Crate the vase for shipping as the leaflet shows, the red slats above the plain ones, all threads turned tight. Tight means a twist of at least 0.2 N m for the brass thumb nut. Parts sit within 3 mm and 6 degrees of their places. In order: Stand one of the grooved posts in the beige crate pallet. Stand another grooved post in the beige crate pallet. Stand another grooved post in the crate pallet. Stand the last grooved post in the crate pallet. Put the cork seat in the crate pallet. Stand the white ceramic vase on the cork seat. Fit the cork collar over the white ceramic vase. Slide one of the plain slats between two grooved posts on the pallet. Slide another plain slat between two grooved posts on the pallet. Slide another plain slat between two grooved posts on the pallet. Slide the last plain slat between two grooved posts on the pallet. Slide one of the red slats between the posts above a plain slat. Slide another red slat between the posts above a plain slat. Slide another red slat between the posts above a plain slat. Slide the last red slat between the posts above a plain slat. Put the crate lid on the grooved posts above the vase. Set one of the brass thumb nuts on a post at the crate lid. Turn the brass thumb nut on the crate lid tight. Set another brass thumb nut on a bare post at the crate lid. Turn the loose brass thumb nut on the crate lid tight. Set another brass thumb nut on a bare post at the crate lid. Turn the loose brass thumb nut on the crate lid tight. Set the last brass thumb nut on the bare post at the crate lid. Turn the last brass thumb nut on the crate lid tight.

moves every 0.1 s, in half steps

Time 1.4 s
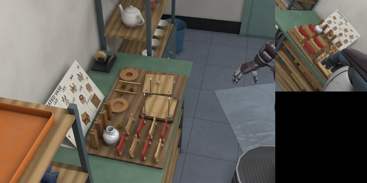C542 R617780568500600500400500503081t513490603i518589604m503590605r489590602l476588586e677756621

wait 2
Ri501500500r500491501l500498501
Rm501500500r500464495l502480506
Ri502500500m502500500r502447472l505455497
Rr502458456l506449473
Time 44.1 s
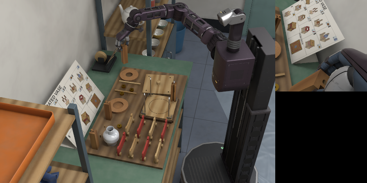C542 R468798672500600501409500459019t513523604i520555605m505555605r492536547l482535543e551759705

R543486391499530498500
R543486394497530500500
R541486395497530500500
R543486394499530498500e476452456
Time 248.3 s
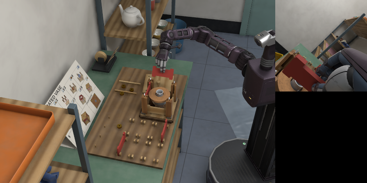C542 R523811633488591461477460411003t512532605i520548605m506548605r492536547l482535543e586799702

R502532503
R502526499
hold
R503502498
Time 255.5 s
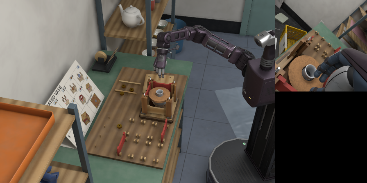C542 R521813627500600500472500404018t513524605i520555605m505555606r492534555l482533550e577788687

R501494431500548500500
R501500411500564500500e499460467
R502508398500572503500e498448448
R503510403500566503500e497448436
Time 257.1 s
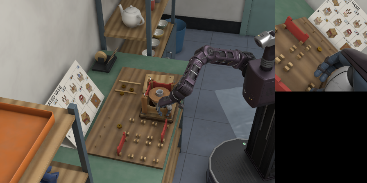C542 R521830565500600500403500523020t513523605i520555605m505556606r492534555l482533550e576780620

R503592490500508500500e471576491
R503576500e475560506
R503550500e482544505
R502524499
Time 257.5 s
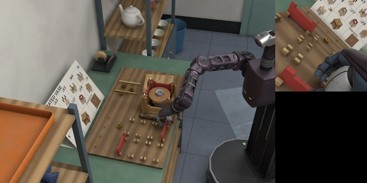C542 R521846563500600500404500527020t513523605i520555605m505556606r492534555l482533550e571793619

R502508499
hold
hold
hold
R501516502500502500500
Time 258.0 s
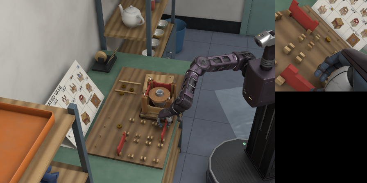C542 R521847563500600500404500527020t513523605i520555605m505556606r492534555l482533550e571794620

R502532503
R501538502e492534506
R503532500e493528505
R503520500
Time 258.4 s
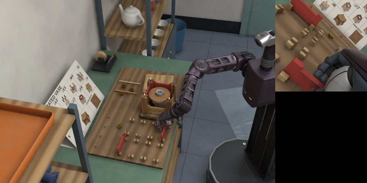C542 R520854564500600500404500527020t513523605i520555605m505556606r492534555l482533550e570799620

hold
hold
Rt500506500i500495500m500494500
hold
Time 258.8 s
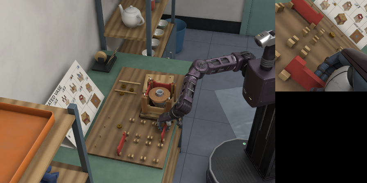C542 R521855564500600500404500527014t513526605i520553605m505552606r492534555l482533550e570800620

Rt500506500i500495500m500494500
Rt500506500i500494500m500494500
Rt500505500i500495500m500494500
Rt500501500i499494500m500499500
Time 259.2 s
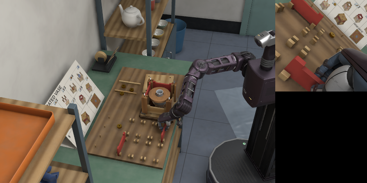C542 R521855564500600500404500527005t513529606i521547606m506547607r492534555l482533550e570800620

Rt500505498i499498499m500497498
Rt501510496i499497498m499495497r500500499l500500499
Rt501515495i499496498m499494497r500500497l500500498
Rt501515495i499494498m499493497
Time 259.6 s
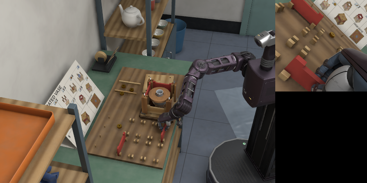C542 R521855564500600500404500527004t512531605i520547606m505547606r492534553l482533549e570800620

Rm500493497l501500498
Rr500500498l501501498
Rr500500498
Rr500500498l500500498
hold
Rr500500498l500500498
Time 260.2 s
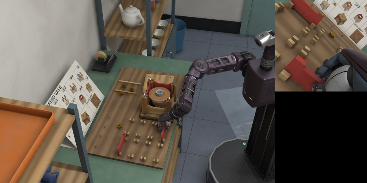C542 R521855564500600500404500527003t512531605i521547606m506547606r492534550l482533545e570800620

R502490499
R502472499
R503460500r500501498l500501499e506472501
R503456500e507468500
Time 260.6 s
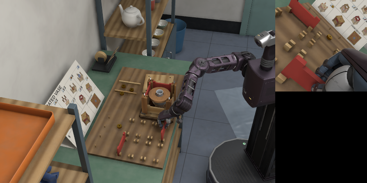C542 R521849564500600500404500527003t512531605i521547606m506547606r492534548l482534544e570797620

R502466499e508474497
R502482499
Rr499501499l500501499
hold
hold
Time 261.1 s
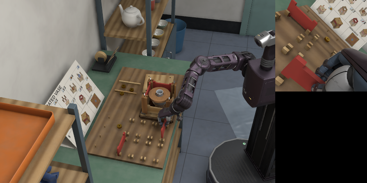C542 R521846564500600500404500527003t512531605i521547606m506547606r491535547l482535543e571793620

R503474500
R502446503500496503500e507464507
R499420513502482506500e511436526
R497406527501466509500e512418552
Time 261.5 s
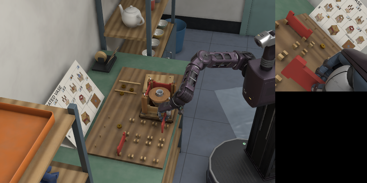C542 R520834565497600501402497519003t512531605i521547606m506547606r491535547l482535543e572786622

R495408548500444514500e505420597
R493420563499426520500
R493442573498416521500
R491458575493410522500t502513495i498493497r500501500
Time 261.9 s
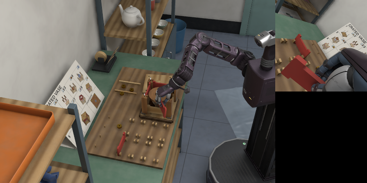C542 R518820578485599495407484467003t512531605i521547606m506547606r491535547l482535543e572775647

R490472573491412521500e499532652
R491478570488416518500
R490482563486422515500
R488482560485426513500e492594576
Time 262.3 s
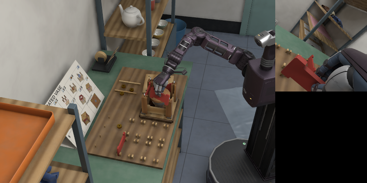C542 R516815592481595476443469424003t513531604i520547605m506547606r491536547l482535542e573784674

R486484554485436510500e488600545
R489490547486446508500
R493500532488462504500
R497512517494478502500
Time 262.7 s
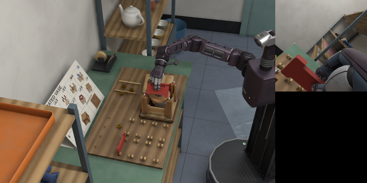C542 R514813600487591462473459413003t513531604i520547605m506547606r491536547l482535542e571800681

R501516504
hold
hold
hold
R502506499500498500500
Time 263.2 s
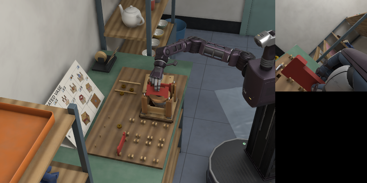C542 R514815600487591462474459412003t513531604i520547605m506547606r491536547l482535542e570802681

R500512497500498503500
R500514497
R502510499500500500500
R503508498
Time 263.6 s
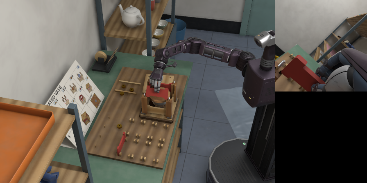C542 R513818600487591461476459412003t513531604i520547605m506547606r491536547l482535542e570804681

R502504499
R503502500
R504500502503500500500
R502498496515500497500
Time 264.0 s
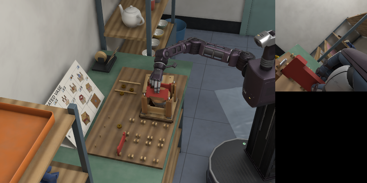C542 R513819600487591462476460412003t513531604i520547605m506547606r491536547l482535542e570804681

R498496487527500493500
R498496480534500493500
R499498478537500494500
R501498480535500495500
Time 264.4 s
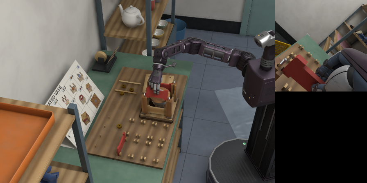C542 R513819598492598482474481405003t513531604i520547605m506547606r491536547l482535542e568797671

R500500483532500497500t501513496i499494498m499493496e494462443
R504500488520500498500
R507498493
R503502498500500497500
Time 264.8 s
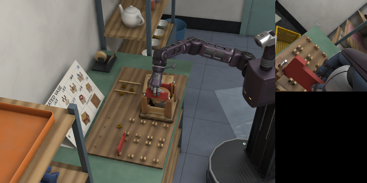C542 R513819596494600498474496404003t513531605i520547605m505546605r491536547l482535542e567792663

R500504500499500496500
R499508498
R500508497499500498500
R500504497
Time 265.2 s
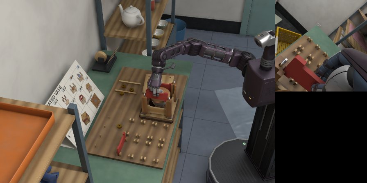C542 R513821596497600497474496404003t513531605i520547605m505547605r491536547l482535542e567793662

hold
hold
hold
R502512499502500499500
R502528499
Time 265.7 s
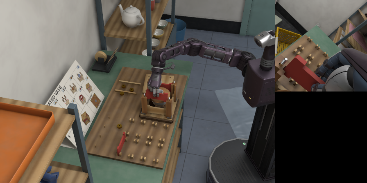C542 R512822596497600497474496404003t513531605i520547605m505547605r491536547l482535542e566793662

R502542499502500496500
R502546499
R502538499500500497500
R504526499500500497500t500510497i499496498m500495498
